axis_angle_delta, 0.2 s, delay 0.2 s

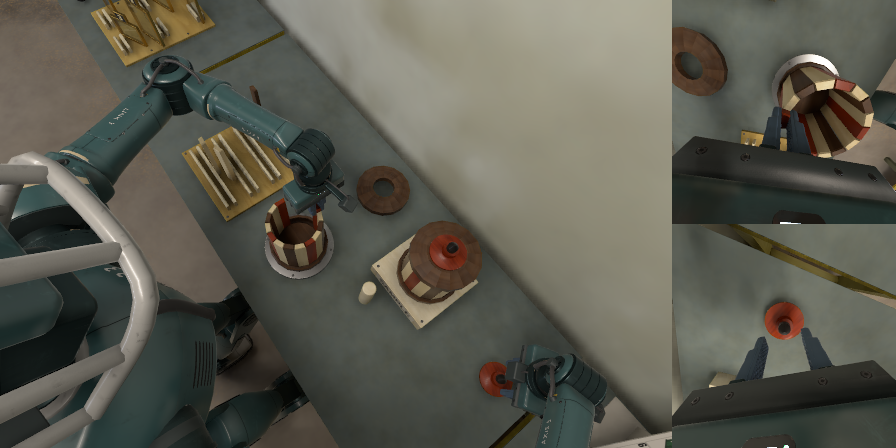R 548 -392 74, 0 0 -100, -84 -54 0, 47. L 425 116 154, 0 -1 -100, -100 0 0, 9. Base. Camera 256 -169 871, 24 30 -93, 81 -58 2

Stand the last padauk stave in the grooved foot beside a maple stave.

right position: 0.0 0.0 0.0
left position: 0.0 0.0 -1.0; gripper: 0.0
